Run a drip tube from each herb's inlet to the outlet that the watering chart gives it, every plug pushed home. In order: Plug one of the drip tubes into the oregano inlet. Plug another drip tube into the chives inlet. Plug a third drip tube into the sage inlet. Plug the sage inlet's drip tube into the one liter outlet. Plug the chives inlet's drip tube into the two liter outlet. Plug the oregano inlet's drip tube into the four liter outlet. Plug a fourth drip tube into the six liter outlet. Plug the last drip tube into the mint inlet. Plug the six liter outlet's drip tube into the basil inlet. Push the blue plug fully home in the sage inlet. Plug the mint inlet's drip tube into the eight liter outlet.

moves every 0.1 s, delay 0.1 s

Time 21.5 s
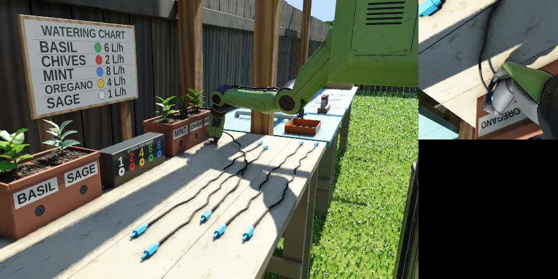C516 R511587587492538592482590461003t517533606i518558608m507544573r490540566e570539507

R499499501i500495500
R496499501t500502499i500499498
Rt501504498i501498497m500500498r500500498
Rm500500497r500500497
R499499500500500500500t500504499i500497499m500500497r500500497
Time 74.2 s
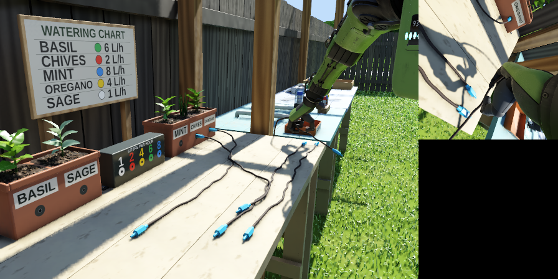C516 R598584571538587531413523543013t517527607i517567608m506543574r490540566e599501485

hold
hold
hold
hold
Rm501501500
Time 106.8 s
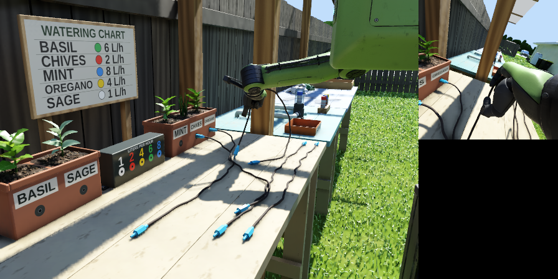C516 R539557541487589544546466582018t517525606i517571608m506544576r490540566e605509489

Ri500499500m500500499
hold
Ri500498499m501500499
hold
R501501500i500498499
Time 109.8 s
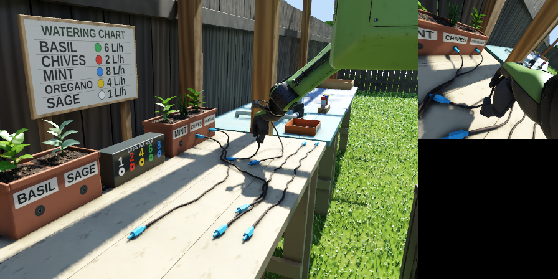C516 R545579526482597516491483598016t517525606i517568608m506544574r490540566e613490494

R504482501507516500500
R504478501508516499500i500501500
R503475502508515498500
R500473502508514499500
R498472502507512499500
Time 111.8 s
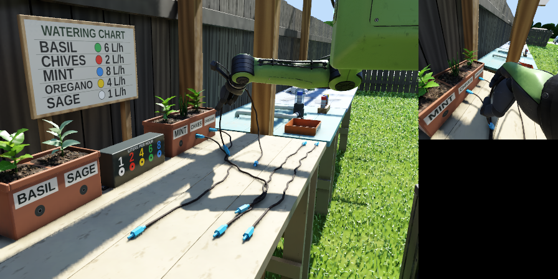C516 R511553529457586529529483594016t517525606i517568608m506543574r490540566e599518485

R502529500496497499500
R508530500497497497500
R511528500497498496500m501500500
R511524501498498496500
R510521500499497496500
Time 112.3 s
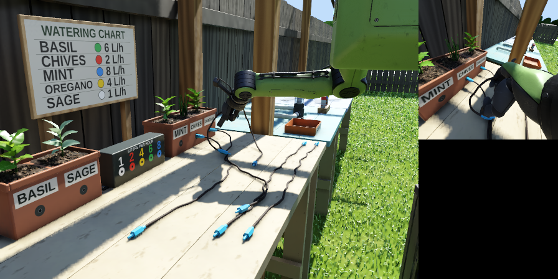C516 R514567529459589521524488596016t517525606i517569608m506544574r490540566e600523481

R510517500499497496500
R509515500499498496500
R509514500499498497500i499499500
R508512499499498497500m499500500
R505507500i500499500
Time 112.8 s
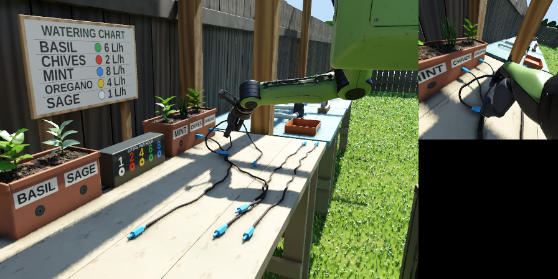C516 R519576529464592518518488598016t517525606i517568608m507544574r490540566e603523479

hold
hold
hold
R504500497501496502500i500499499
R509500495501491504500t501503500i501497499m500500499r500500499
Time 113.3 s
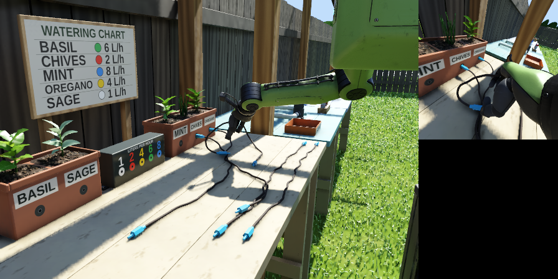C516 R520577529465592517517488598016t517525606i517568608m506544574r490540566e604523479

R512502494501486504500t500502500i500499500m501500500r500500501
R512504492499483503500t500503499i500497499m500500499r501500500
R511506491498482501500t500500501i500501500m500500501r500500501
R509506490497481500500t500500501i500501501
R508507491496481499500
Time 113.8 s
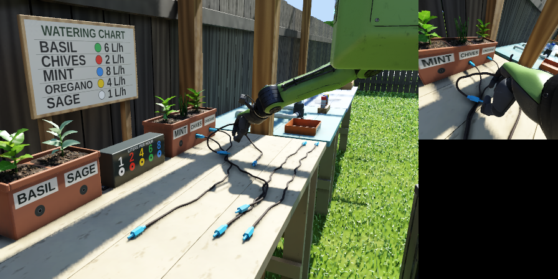C516 R525579525457590506490489599012t517527606i518566607m506544574r490540566e614508486

R508507491496481499500
R508507491495481499500
R507506492495481499500
R507505492495482499500
R508504491495482499500
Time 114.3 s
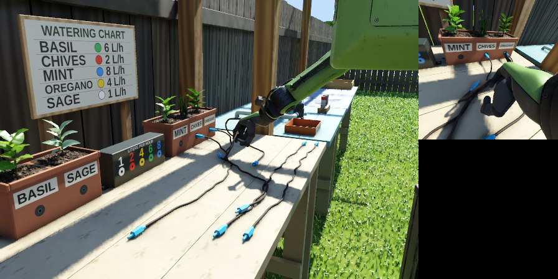C516 R529583519461591484456497590013t517527607i517567608m506544575r490540566e615495492

R510503490494482500500
R511503489494482502500
R513502488494482503500
R515501488494482503500
R516500488495484503500i499500499
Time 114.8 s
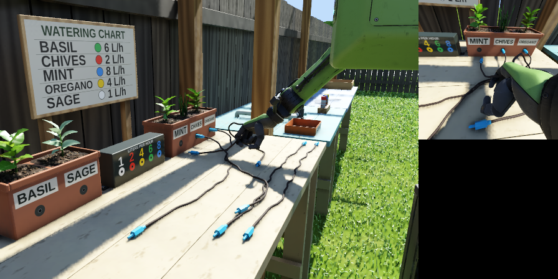C516 R535584513468587463430504571013t517527607i517567608m506544575r490540566e614489494

R514501488497487502500
R511503489500491501500
R508505491503493501500
R504503495m500500499
R502501498
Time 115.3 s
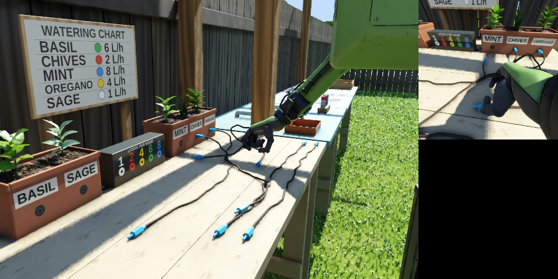C516 R541586507473586456417502556013t517527607i517567607m506544575r490540566e615489493

hold
hold
hold
Rm500500501
hold
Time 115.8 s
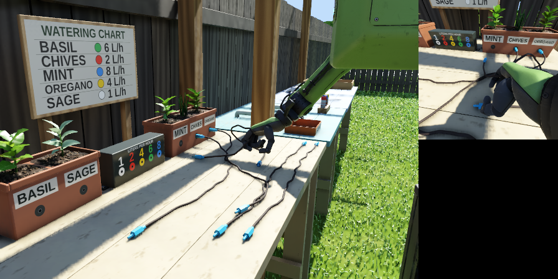C516 R541586507473586456417502556013t517527607i517567607m506544574r490540566e616490493

Ri500499501
hold
hold
hold
hold
Ri500499499
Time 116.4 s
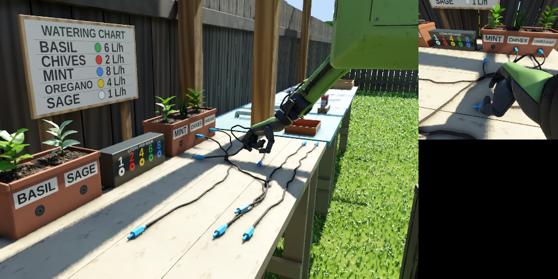C516 R541586507473586456417503556013t517527607i517567608m506544575r490540566e616490493

hold
Ri500500499
hold
hold
hold
hold
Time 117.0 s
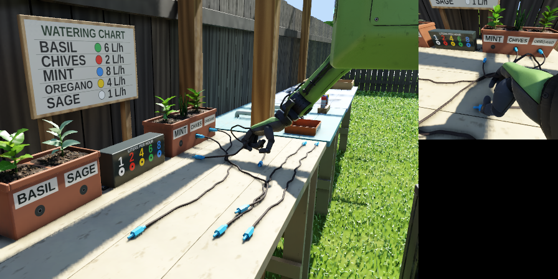C516 R541586507473586456417502556013t517527607i517567607m506544575r490540566e616490493

Rm500500499
hold
Ri499500501
hold
hold
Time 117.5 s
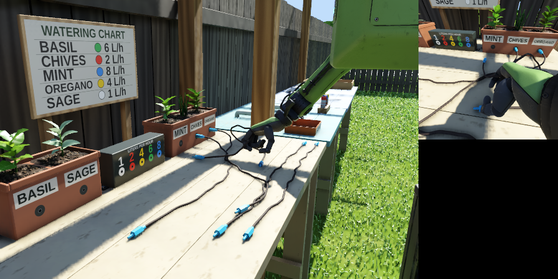C516 R541586507473586456417502556013t517527607i517567608m506544574r490540566e616490493

Rm500500501
hold
Ri500500499
R500500500
R501500500 B500500501
B500500502
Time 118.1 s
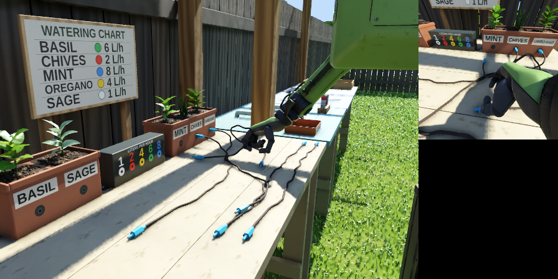C516 R541586507473586456417502556013t517527607i517567608m506544575r490540566e616490493

R500500500
hold
Ri500499500
hold
R501500500
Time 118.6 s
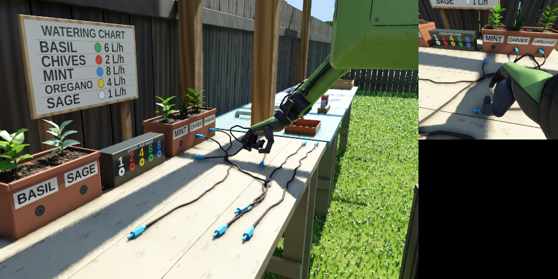C516 R541586507473586456417502556013t517527607i517567607m506544575r490540566e615490493

hold
hold
hold
hold
hold
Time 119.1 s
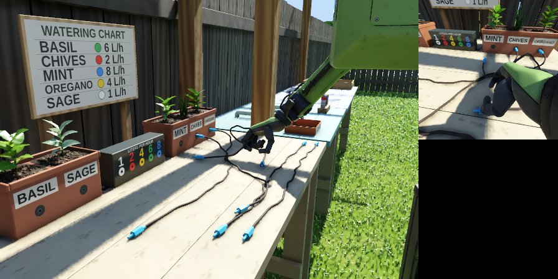C516 R541586507473586456417502555013t517527607i517567608m506544575r490540566e615490493

Rm500500499 B500500501
Ri499500500 B500500511
B500500527
B500500540
R498499499 B500500539
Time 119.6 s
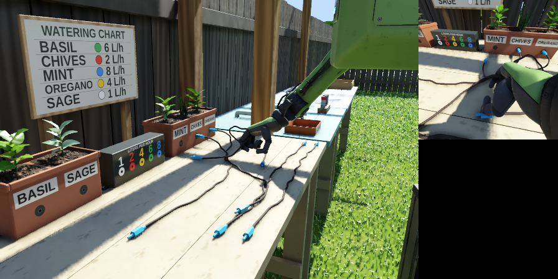C516 R539586506474586456416502554013t517527607i517567608m506544574r490540566e611490494

Rm500500501 B500500525
hold
R503500501
R502500501
hold
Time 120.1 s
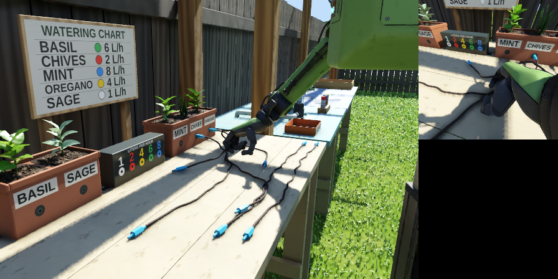C516 R527586502478586453411503546013t517527607i517567608m506543574r490540566e602490496

Ri499501500
hold
hold
hold
hold
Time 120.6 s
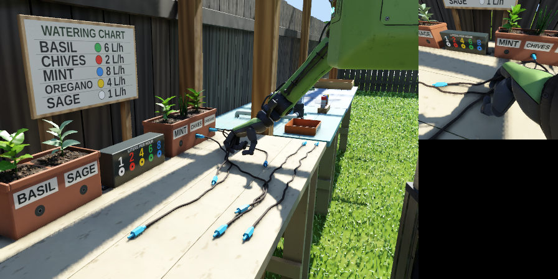C516 R527586502478586453411502546013t517527607i517568608m506544575r490540566e602490496

Ri500499500
R504500500500498500500t500497499i500502500
R513500501500493499500i499503500m499500500
R523501503501489497500t500498500
R532502505502485496500
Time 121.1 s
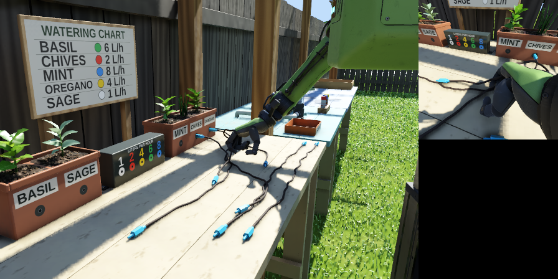C516 R531586502482586452408503540017t517525606i517570608m506543575r490540566e602489496

R537504505503485496500
R537506505504487496500
R532508504504491497500
R524508504505495498500
R515507502504498499500i500499500m501500499
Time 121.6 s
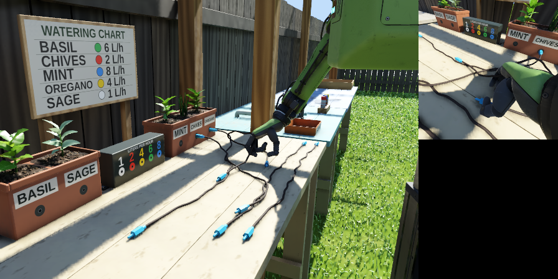C516 R548589505497589455402507521017t517525607i517571608m505543574r490540566e602485497

hold
R501501500
R500500500
hold
R502503499502501499500t500501499i500498499
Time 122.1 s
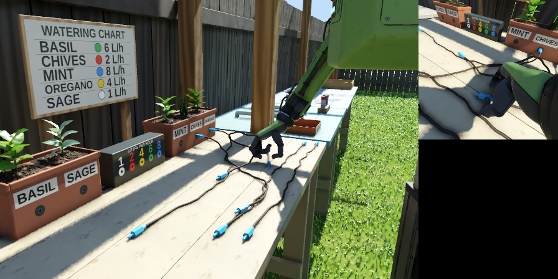C516 R552591505499591458402507519017t517525607i517570608m506543574r490540566e603486496

R505509498504503497500t500504498i501495498m500500499r500500498
R506512497505504497500t500502499i500498499m500500501r500500499
R504510498505503499500t500500501i500501501r501500500
R501507499504503500500t500499501i500500501m500500501r500500501
R500506499503503500500t500506498i501493498m500500498r500500499
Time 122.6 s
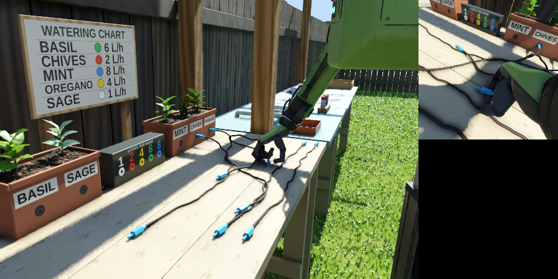C516 R554596505499594465403509525014t517527606i517568607m506543574r490540566e605487495

R500504499t500503499i500497499m500500499r499500500
R501503499501501500500t501509497i501493498m500500498r500500498
Rt502513495i502489496m500500497r500500497
Rt502512496i502490497m500500497
R501501500t502517492i503486493m500500497r500500497
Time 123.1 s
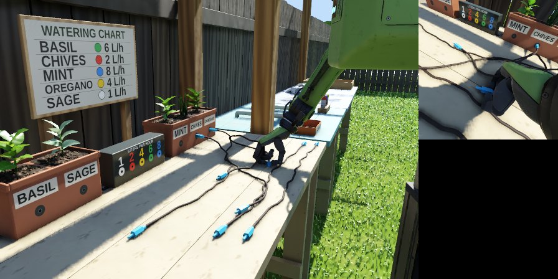C516 R553597505498594467404508527002t518534604i519559604m506543571r490540563e607488494

R500500500499500500500t502521489i503482491m500500497r500500497
R494495502496501501500t502521487i504482490m500500497
R486490504494503502500t502522486i504481489m500500497r500501497
R473488507494509503500t502521487i504481489m500500497
R462489509496514504500t501516490i503483491m500500497r500501497
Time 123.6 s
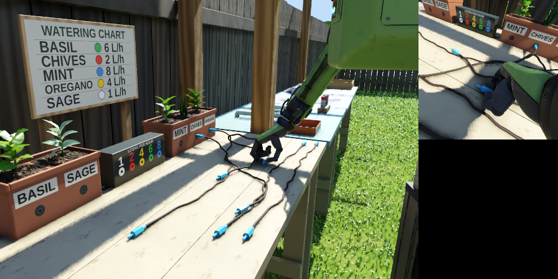C516 R551595506496593463404507529000t519537605i518560606m506543567r490541559e606488495

R458491510500517503500t501513493i503486493m500500497
R460493510503519502500t500511494i502487494r500501498
R464494510505519501500t501514492i503485492m500501499
R469494509506519500500t501517490i503483490m500502499r500502499
R475494508507519500500
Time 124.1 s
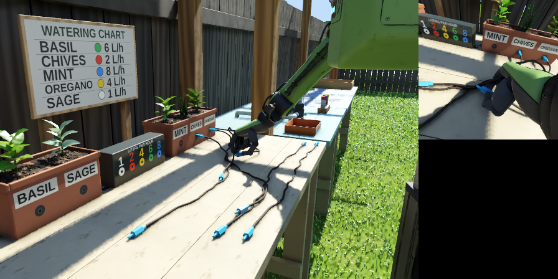C516 R528590512480593469419502559000t519537606i518559608m506544563r490543556e602490496

R479493507507519501500t501517489
R483493506506519501500t502519487i503481487
R485493506505519502500t502522485i503479485
R488494506505519503500t503524483i504477483
R489494505504519503500t502522485i504478485
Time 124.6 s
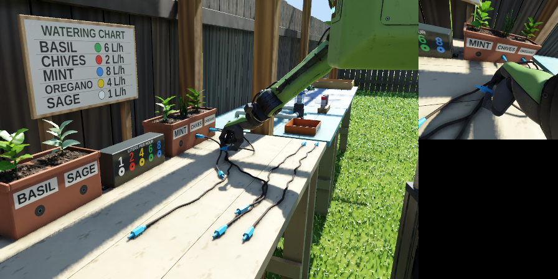C516 R518586516470595487444494583000t518537606i519559608m506545562r490544555e602494494

R491495504503519503500t502518488i504482488
R491495503502519503500t501515491i503485491m500500499r500500499
R490496503502519503500t500512493i502488493
R490496504501520502500
R489496504500520502500m500500501r500500501
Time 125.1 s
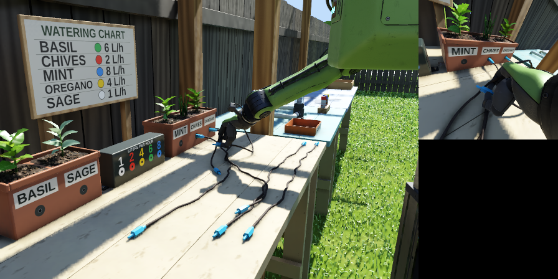C516 R513584519464593503477488597001t518537606i518559608m506545561r490544554e603507488

R488495505500519502500
R488496506499519501500
R487497506498520500500
R484498506496520499500
R482499507495519499500
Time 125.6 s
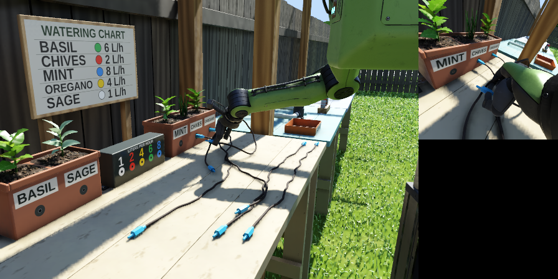C516 R507582522465593513513491599001t518537606i518559608m506546562r490544555e594523480

R480502508494517497500
R480504508493515496500
R482505507493511495500
R486505506494508495500
R493503503496504497500
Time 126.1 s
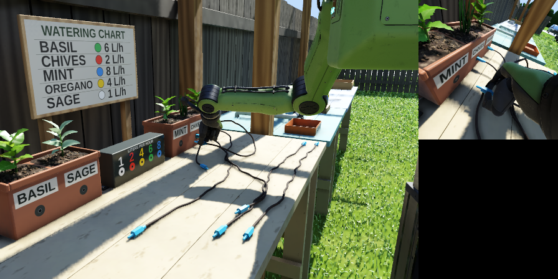C516 R497585525475596510538500592001t518537606i518559608m506546562r490544555e572533473

hold
hold
hold
hold
hold
